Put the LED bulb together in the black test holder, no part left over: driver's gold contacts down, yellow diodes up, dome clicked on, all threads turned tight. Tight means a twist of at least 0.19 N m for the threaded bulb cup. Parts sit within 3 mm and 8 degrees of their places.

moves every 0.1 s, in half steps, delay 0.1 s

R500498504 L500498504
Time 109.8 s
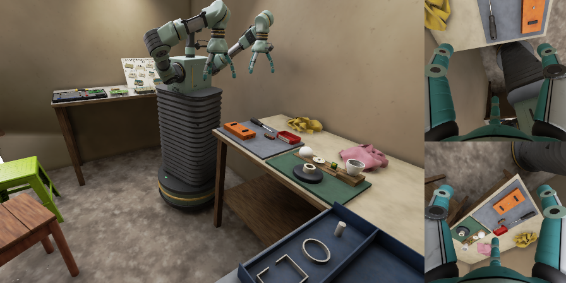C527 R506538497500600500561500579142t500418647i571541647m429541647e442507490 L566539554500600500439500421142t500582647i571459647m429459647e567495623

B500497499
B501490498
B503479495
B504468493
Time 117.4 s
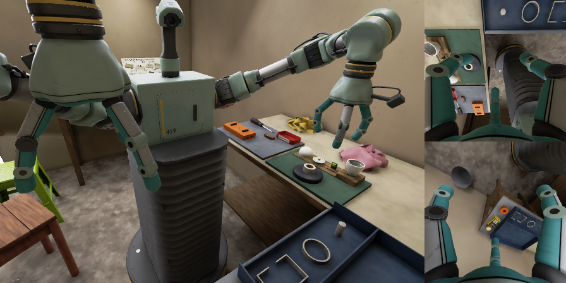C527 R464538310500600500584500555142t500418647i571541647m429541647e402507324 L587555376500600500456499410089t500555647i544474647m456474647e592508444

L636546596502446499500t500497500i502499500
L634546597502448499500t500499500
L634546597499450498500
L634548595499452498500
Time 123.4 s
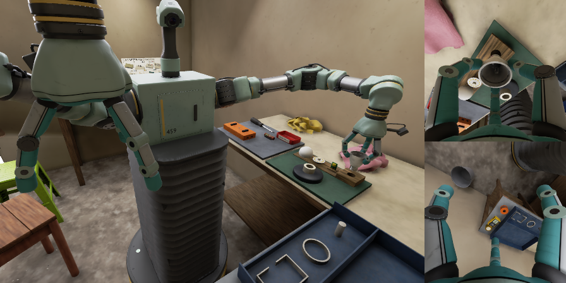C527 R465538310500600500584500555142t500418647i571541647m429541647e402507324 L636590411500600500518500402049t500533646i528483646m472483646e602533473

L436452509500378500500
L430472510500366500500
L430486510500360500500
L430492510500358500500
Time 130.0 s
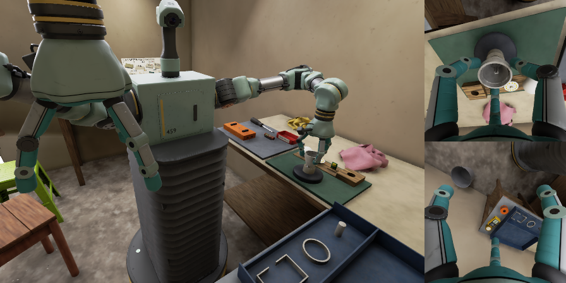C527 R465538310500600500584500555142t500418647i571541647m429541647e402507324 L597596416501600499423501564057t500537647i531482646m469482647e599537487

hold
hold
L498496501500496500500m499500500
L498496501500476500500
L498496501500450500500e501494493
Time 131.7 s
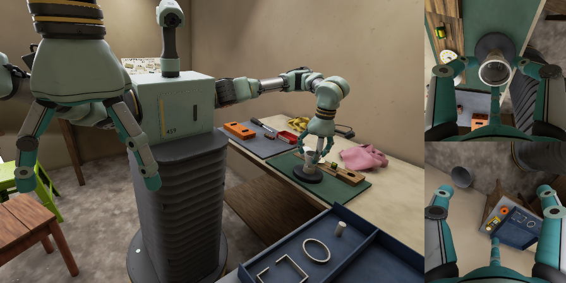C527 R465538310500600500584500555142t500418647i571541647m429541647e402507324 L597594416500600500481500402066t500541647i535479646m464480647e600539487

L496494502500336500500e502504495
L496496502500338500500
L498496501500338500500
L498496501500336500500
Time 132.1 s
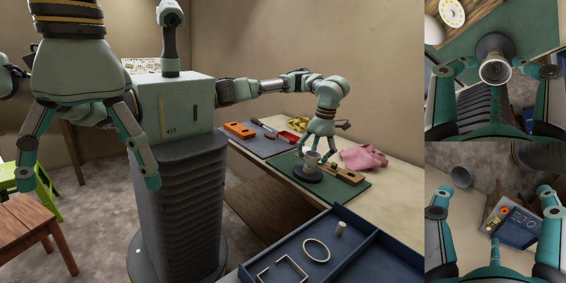C527 R465538310500600500584500555142t500418647i571541647m429541647e402507324 L597594416500600500562500422066t500541647i535479646m464480647e600540486

L498498501500336500500
L498498501500336500500e502506495
L498498501500336500500
L499498503500336500500
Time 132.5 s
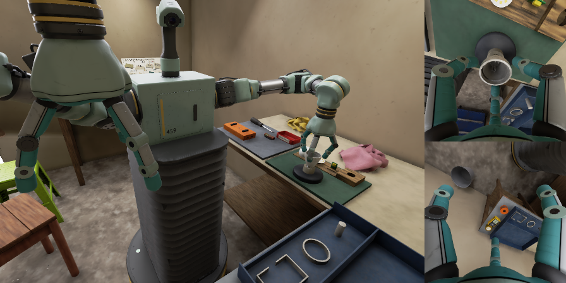C527 R465538310500600500584500555142t500418647i571541647m429541647e402507324 L597594416500600500599500485066t500541647i535479646m464480647e600542486

L498496501500336500500
L498496501500338500500
L498496501500338500500e501502497
L498498501500340500500
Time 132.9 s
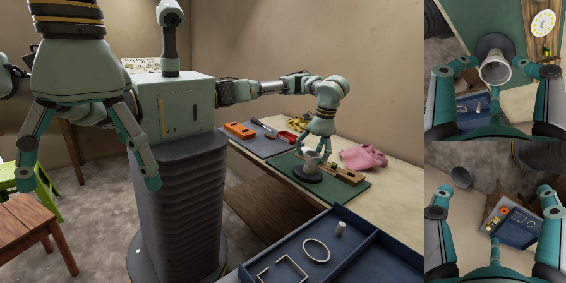C527 R465538310500600500584500555142t500418647i571541647m429541647e402507324 L597594416500600500568500573066t500541647i535479646m464480647e600543486

L496498502500360500500
L496498502500388500500t500496500i497502500m504502500
L496496502500426500500t500495500i496502500
L498496501t500495500i496502500m504502500
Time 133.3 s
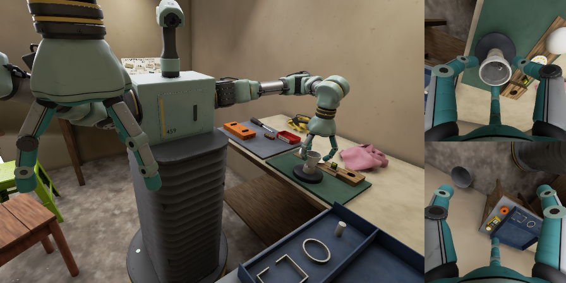C527 R465538310500600500584500555142t500418647i571541647m429541647e402507324 L597594416500600500498500600065t500541647i535480646m465480647e600544486

Lt500495500i496502500m504503500
Lt500495500i496503500m504503500
Lt500495500i496503500m501501500
Lt500499500i500501500
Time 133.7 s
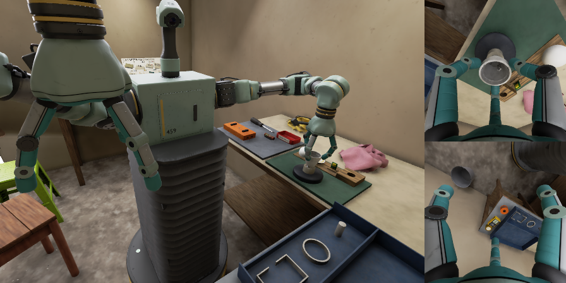C527 R465538310500600500584500555142t500418647i571541647m429541647e402507324 L597594416500600500481500598054t500535647i530482647m469482647e600544486

L498498501t500493498i492504498m509505498
Lt500487496i484509494m517510494
Lt500482494i479512491m522513491
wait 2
L498496501500524500500
L498496501500552500500
L498498501500592500500
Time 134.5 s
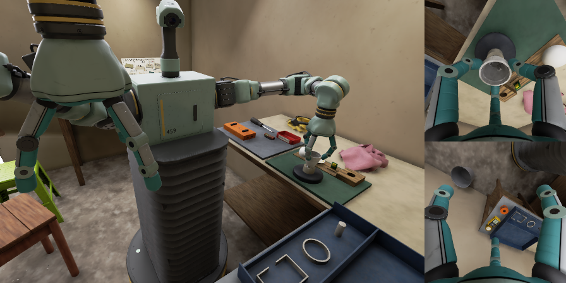C527 R465538310500600500584500555142t500418647i571541647m429541647e402507324 L597594416500600500482500598050t500533647i528483646m471483646e600544486

L498498501500624500500
L498498501500646500500
L498498501500656500500
L498498501500660500500e499484498
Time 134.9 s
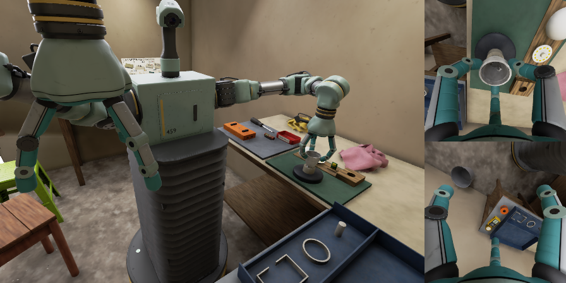C527 R465538310500600500584500555142t500418647i571541647m429541647e402507324 L597594416500600500537500593050t500533647i528483646m471483646e600544486

L498498501500662500500
L498498501500662500500
L498498501500664500500
L496498502500664500500
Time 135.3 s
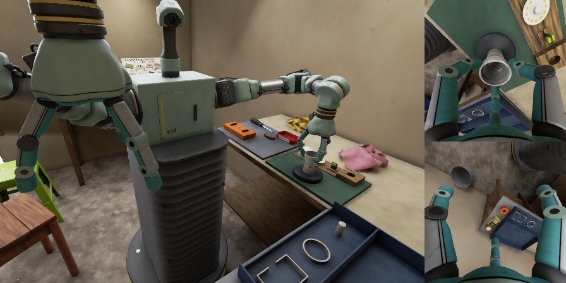C527 R465538310500600500584500555142t500418647i571541647m429541647e402507324 L597594416500600500594500534050t500533647i528483646m471483646e600542486

L496498502500664500500
L496498502500662500500
L496498502500662500500
L496498502500662500500
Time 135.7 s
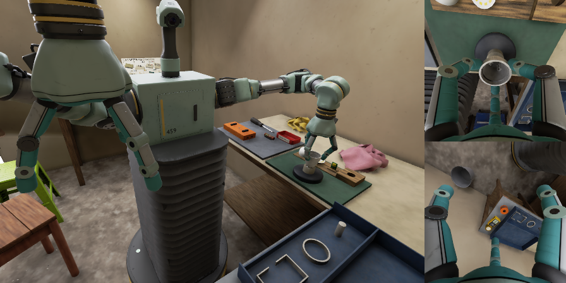C527 R465538310500600500584500555142t500418647i571541647m429541647e402507324 L597594416500600500587500451050t500533647i528484646m471483646e600541486

L496498502500664500500e499486498
L496498502500664500500
L496498502500664500500
L496498502500662500500
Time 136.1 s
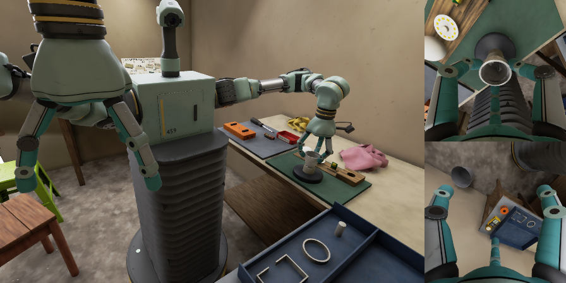C527 R465538310500600500584500555142t500418647i571541647m429541647e402507324 L597594416500600500530500405050t500533647i528484646m471483646e600540487

L496498502500662500500
L496498502500662500500t500483494m520513492
L497498503500664500500
L497498503500664500500e498484496
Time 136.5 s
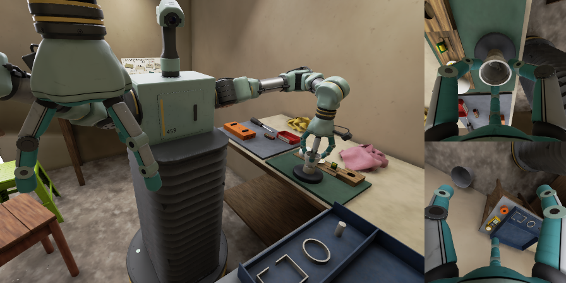C527 R465538310500600500584500555142t500418647i571541647m429541647e402507324 L597595416500600500439500421050t500533647i528484646m471483646e600539487

L497498503500664500500
L497496503500662500500
L497498503500658500500
L499498503500638500500
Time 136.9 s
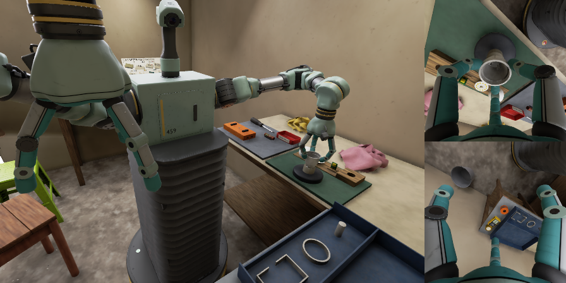C527 R465538310500600500584500555142t500418647i571541647m429541647e402507324 L597595416500600500400500494050t500533646i528483646m471483646e599537487

L499498503500612500500t500487496i485509495m515510494
L499496503500574500500t500496499i495503499m505504499
Lt500501500i501500500m499500500
Lt500502500i502499500m498499500
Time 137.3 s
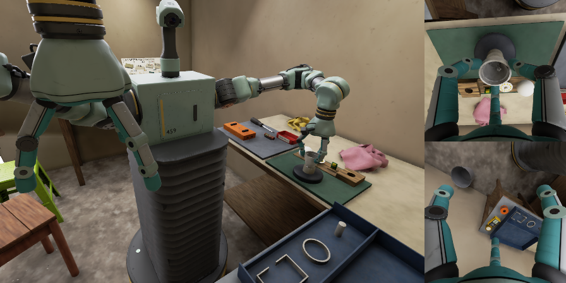C527 R465538310500600500584500555142t500418647i571541647m429541647e402507324 L597595416500600500415500552051t500533647i529483646m471483646e599536487

Lt500503500i502499500m498499500
L498498501t500504500i503498500m497498500
Lt500506500i505497500m496497500
Li504498500m496498500
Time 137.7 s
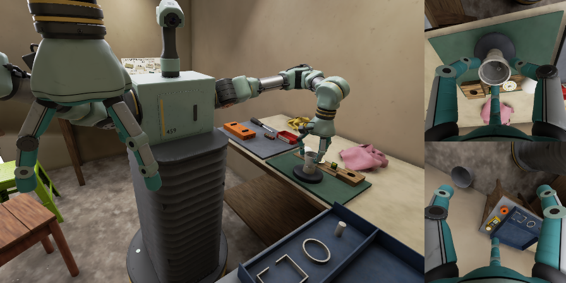C527 R465538310500600500584500555142t500418647i571541647m429541647e402507324 L597595416499600500421500562058t500537647i532481647m468481647e599536487

hold
hold
L498496501499496498500
L498496501499476498500
L498496501500448500500
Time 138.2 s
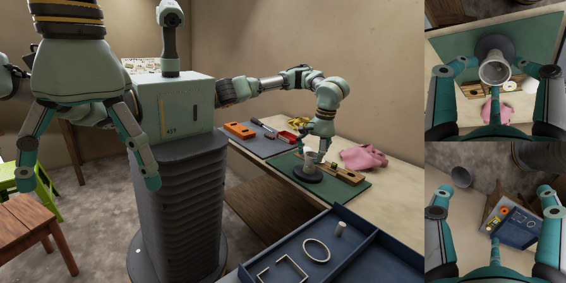C527 R465538310500600500584500555142t500418647i571541647m429541647e402507324 L597595416499600500421500562066t500541647i535479646m465479647e599536487

L496498502500410500500
L499498503500376500500
L499498503500354500500e501502497
L499498503500342500500
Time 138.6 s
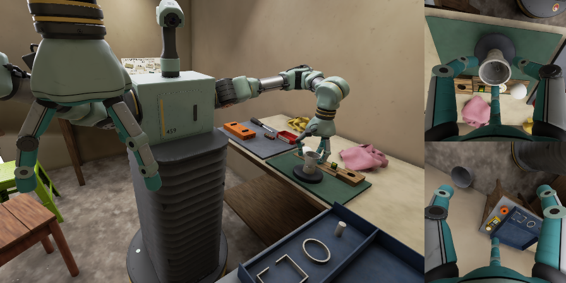C527 R465538310500600500584500555142t500418647i571541647m429541647e402507324 L597595416500600500404500528066t500541647i535479646m464479647e599537487

L498496501500338500500
L498496501500336500500
L498496501500336500500
L496498502500336500500
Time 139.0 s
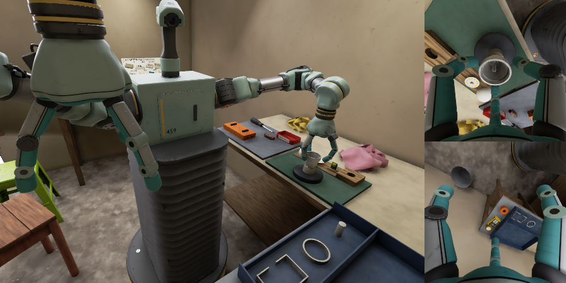C527 R465538310500600500584500555142t500418647i571541647m429541647e402507324 L597595416500600500410500457066t500541647i535479646m464479647e600538487

L496498502500336500500
L498498501500336500500e502504495
L498498501500336500500
L498496501500336500500
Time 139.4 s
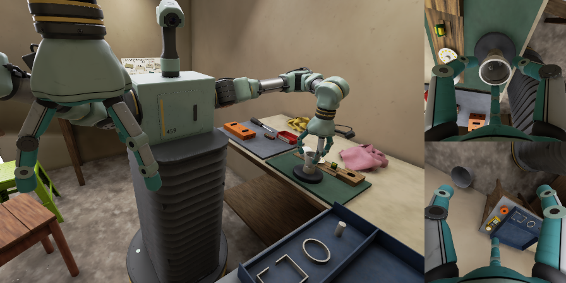C527 R465538310500600500584500555142t500418647i571541647m429541647e402507324 L597595416500600500485500401066t500541647i535479646m464479647e600540487

L498496501500336500500
L496498502500336500500
L498498501500336500500
L498498501500336500500e502504495
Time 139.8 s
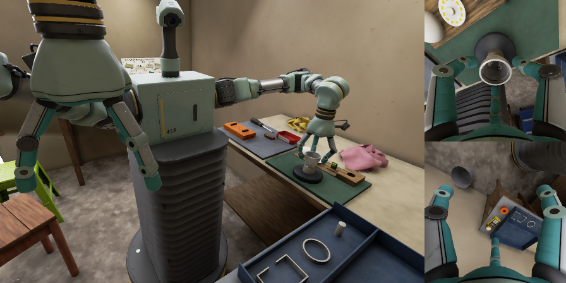C527 R465538310500600500584500555142t500418647i571541647m429541647e402507324 L597595416500600500565500424066t500541647i535479646m464479647e600541487

L498498501500336500500
L498496501500336500500
L496496502500336500500
L498496501500336500500
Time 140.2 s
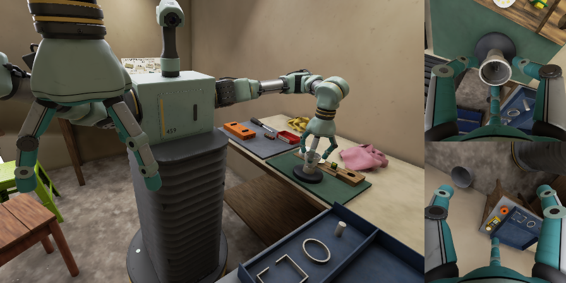C527 R465538310500600500584500555142t500418647i571541647m429541647e402507324 L597595416500600499600500501066t500541647i535479646m464479647e600542487

L498498501500336500500
L498498501500336500500e502504495
L498498501500336500500
L498496501500340500500
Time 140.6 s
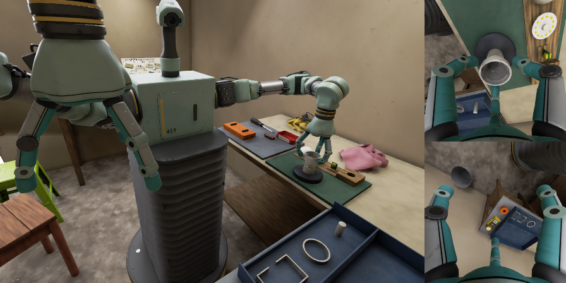C527 R465538310500600500584500555142t500418647i571541647m429541647e402507324 L597595416500600500572500569066t500541647i535479646m464479647e600543486

L498496501500360500500
L498498501500386500500
L498498501500426500500
hold
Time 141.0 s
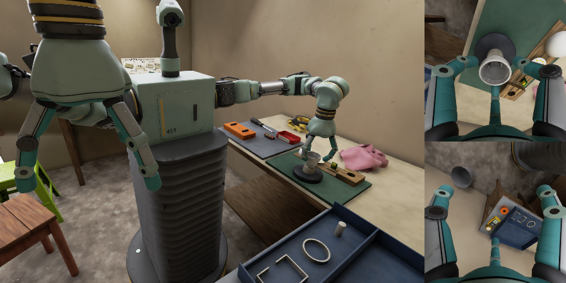C527 R465538310500600500584500555142t500418647i571541647m429541647e402507324 L597595416500600500493500600066t500541647i535479646m464479647e600544486

hold
L496496502500494500500
hold
hold
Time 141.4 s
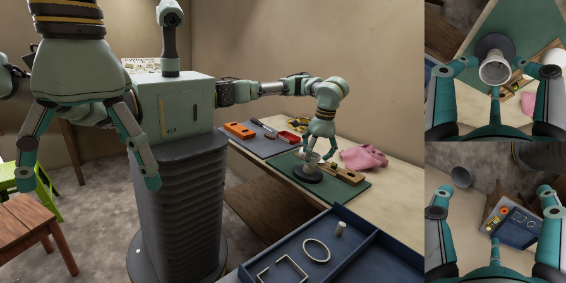C527 R465538310500600500584500555142t500418647i571541647m429541647e402507324 L597595416500600500476500597066t500541647i535479646m464479647e601545486

hold
Lt500496500i497502500m504502500
Lt500495500i496502500
Lt500495500i496502500m504502500
Lt500495500i496502500m504503500
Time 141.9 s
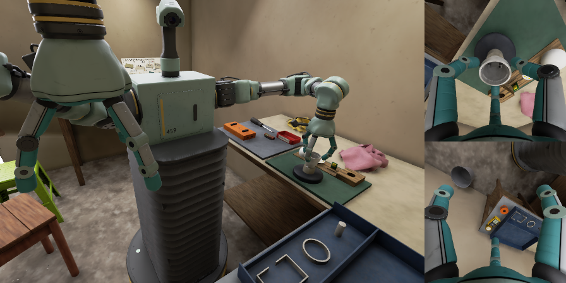C527 R465538310500600500584500555142t500418647i571541647m429541647e402507324 L597595416500600500475500597060t500538647i533481647m467481647e601545486

Lt500495500i496503500m504503500
L498498501t500495500i496503500m500501500
Lt500499500i500501500m501500500
Lt500491497i490506496m512507496
Lt500483494i480512492m523513491
Lt500477491i473516487m529517486
L498498501500504500500m528516487
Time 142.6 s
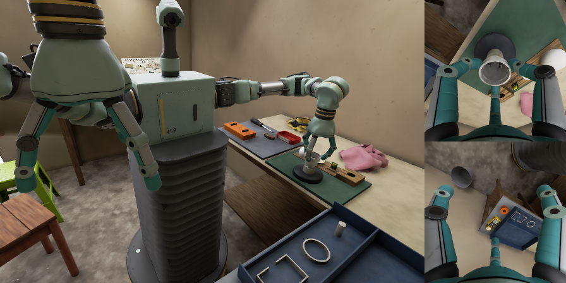C527 R465538310500600500584500555142t500418647i571541647m429541647e402507324 L597595416500600500475500597052t500533647i529483646m470483646e601545486

L498498501500524500500i473514488
L498498501500550500500
L498498501500588500500
L498498501500620500500e500492500
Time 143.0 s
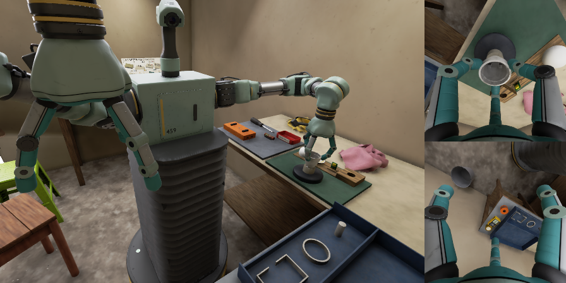C527 R465538310500600500584500555142t500418647i571541647m429541647e402507324 L597595416500600500485500599050t500532646i528484646m470484646e601545486

L498500501498642501500
L498500501498652501500
L498500501500658500500
L498500501499660498500e499488498
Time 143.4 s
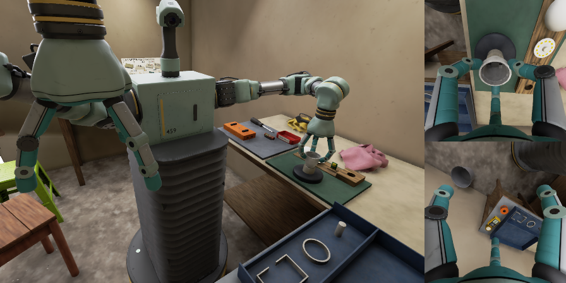C527 R465538310500600500584500555142t500418647i571541647m429541647e402507324 L597595416500600500549500587050t500532646i528484646m470484646e600544486

L497500499499660498500
L497502499500660500500
L497502499500660500500
L496502500500660500500
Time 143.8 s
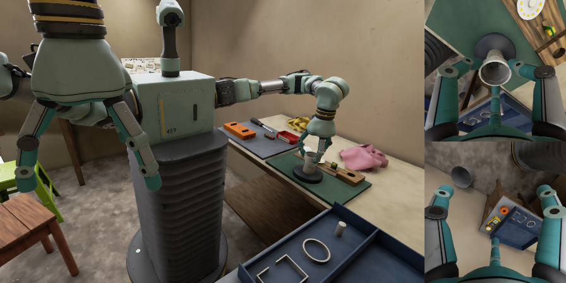C527 R465538310500600500584500555142t500418647i571541647m429541647e402507324 L597595416500600500598500522050t500532646i528484646m470484646e600542486

L496502500500660500500
L496502502500660500500
L496504502501660502500m528514487e499490498
L496504502501660502500
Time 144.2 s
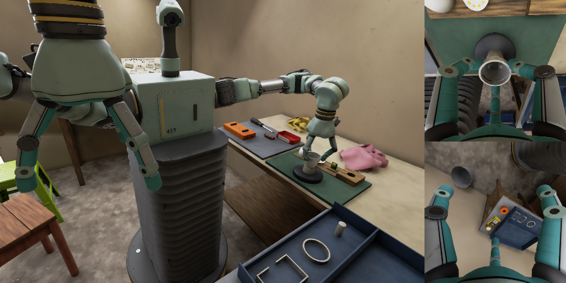C527 R465538310500600500584500555142t500418647i571541647m429541647e402507324 L598595416501600500581499442050t500532646i528484646m470484646e600541486

L495504502501660502500
L495504502500660500500
L495504502500660500500
L495504504500660500500
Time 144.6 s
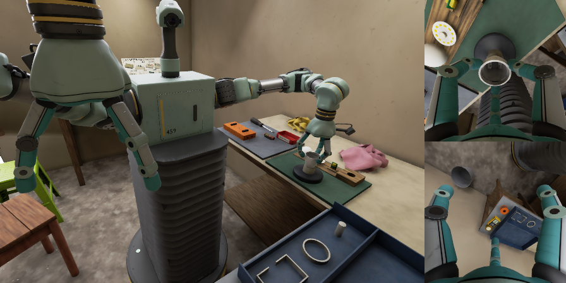C527 R464538310500600500584500555142t500418647i571541647m429541647e402507324 L598595416500600500521500402050t500532646i528484646m470483646e600540486

L497504503501660502500e499488498
L497504503501658502500
L497504503503658501500
L497506503502658499500
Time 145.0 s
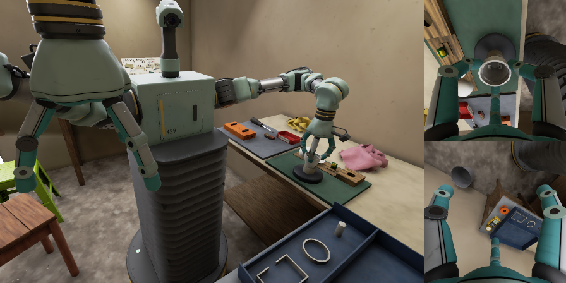C527 R464538310500600500584500555142t500418647i571541647m429541647e402507324 L597595416500600499441500419050t500532646i528484646m470483646e600539487

L497504503500648500500
L497504503500636500500
L499504503500618500500
L499504503502602499500
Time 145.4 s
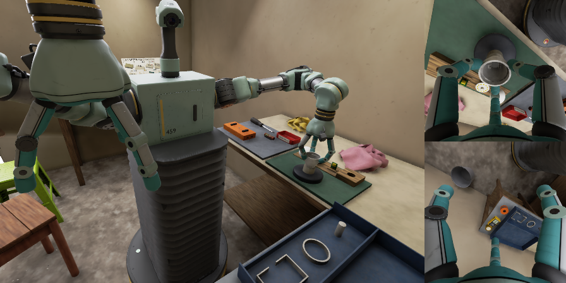C527 R464538310500600500584500555142t500418647i571541647m429541647e402507324 L597595416500600499400500496050t500532646i528484646m470483646e599538487

L499504503502586499500
L499504503502572499500e500490496
L500504504500560500500t500479492m530512487
L500504504500548500500
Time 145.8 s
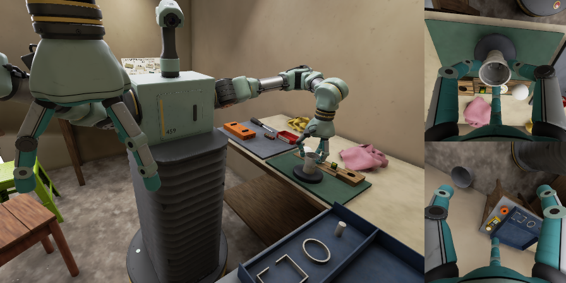C527 R464538310500600500584500555142t500418647i571541647m429541647e402507324 L597596416500600500410500543050t500532646i526481646m468485646e599537487

L500504504500534500500i478518488m531511487
hold
hold
Li480521489m533508487
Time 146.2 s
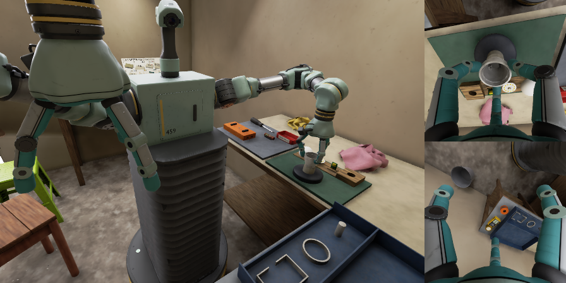C527 R464538310500600500584500555142t500418647i571541647m429541647e402507324 L597596416500600499420500561050t500532646i524480645m468486646e599536487

hold
Li481523489m534507487
Lt500484494i483514492m525510491
Lt500494498i495506498m509502498
Lt500501500i501500500m499500500
Lt500502500i502499500m499498500
Lt500503500i503499500m498498500
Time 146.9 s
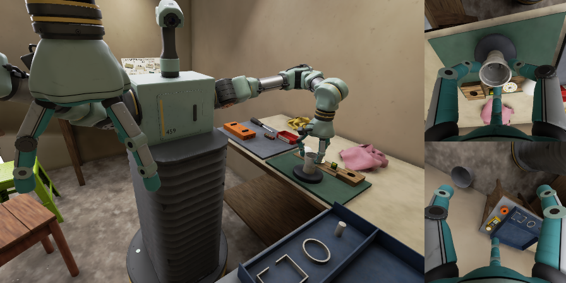C527 R464538310500600500584500555142t500418647i571541647m429541647e402507324 L597596416500600500421500562053t500533646i525479646m466486646e599536487

Lt500503500i503499500m497497500
Lt500506500i507499500m497496500
Li508500501m499496500
Li506501501
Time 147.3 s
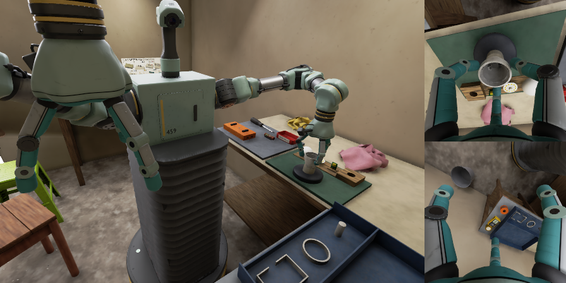C527 R465538310500600500584500555142t500418647i571541647m429541647e402507324 L597597416500600500422500562061t500538646i530477646m464483646e599537487

hold
L498494501i501501500m500499500
L498482501
L501466502500498500500i500501500
